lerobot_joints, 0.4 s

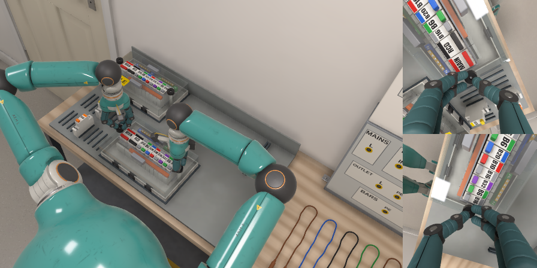R joints 138 31 -81 96 110 -86 64, 399 94 113, 1 0 -100, 86 51 1, 2, tips 0 -9 145, 12 10 147, -12 10 147. L joints 75 109 -30 127 -68 91 -164, 382 342 111, 2 -1 -100, -86 51 -2, 8, tips 0 13 145, 12 -11 147, -12 -12 146. Torso joints 355. Base. Camera -75 -328 1126, 48 35 -80, 65 -76 6
{"right_j1.pos": 138.4, "right_j2.pos": 30.7, "right_j3.pos": -80.5, "right_j4.pos": 96.2, "right_j5.pos": 110.0, "right_j6.pos": -86.1, "right_j7.pos": 64.1, "right_grip.pos": 2, "right_thumb_x.pos": 0.0, "right_thumb_y.pos": -9.0, "right_thumb_z.pos": 144.6, "right_index_x.pos": 11.5, "right_index_y.pos": 10.5, "right_index_z.pos": 147.1, "right_middle_x.pos": -11.5, "right_middle_y.pos": 9.6, "right_middle_z.pos": 147.4, "left_j1.pos": 75.4, "left_j2.pos": 109.3, "left_j3.pos": -30.0, "left_j4.pos": 126.6, "left_j5.pos": -67.9, "left_j6.pos": 91.3, "left_j7.pos": -164.1, "left_grip.pos": 6, "left_thumb_x.pos": 0.0, "left_thumb_y.pos": 12.8, "left_thumb_z.pos": 145.2, "left_index_x.pos": 11.5, "left_index_y.pos": -11.4, "left_index_z.pos": 147.1, "left_middle_x.pos": -11.5, "left_middle_y.pos": -12.4, "left_middle_z.pos": 146.3, "t1.pos": 355.0, "forward.pos": 0.0, "left.pos": 0.0, "turn_left.pos": 0.0}

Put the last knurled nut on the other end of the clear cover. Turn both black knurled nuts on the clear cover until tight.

{"right_j1.pos": 136.3, "right_j2.pos": 29.7, "right_j3.pos": -77.8, "right_j4.pos": 94.7, "right_j5.pos": 108.8, "right_j6.pos": -89.3, "right_j7.pos": 41.1, "right_grip.pos": 3, "right_thumb_x.pos": 0.0, "right_thumb_y.pos": -10.9, "right_thumb_z.pos": 145.5, "right_index_x.pos": 11.5, "right_index_y.pos": 10.8, "right_index_z.pos": 147.4, "right_middle_x.pos": -11.5, "right_middle_y.pos": 10.4, "right_middle_z.pos": 147.2, "left_j1.pos": 74.9, "left_j2.pos": 109.8, "left_j3.pos": -29.7, "left_j4.pos": 125.9, "left_j5.pos": -66.5, "left_j6.pos": 91.3, "left_j7.pos": -143.4, "left_grip.pos": 23, "left_thumb_x.pos": 0.0, "left_thumb_y.pos": 22.8, "left_thumb_z.pos": 145.4, "left_index_x.pos": 11.5, "left_index_y.pos": -22.7, "left_index_z.pos": 146.6, "left_middle_x.pos": -11.5, "left_middle_y.pos": -21.7, "left_middle_z.pos": 146.4, "t1.pos": 354.4, "forward.pos": 0.0, "left.pos": 0.0, "turn_left.pos": 0.0}
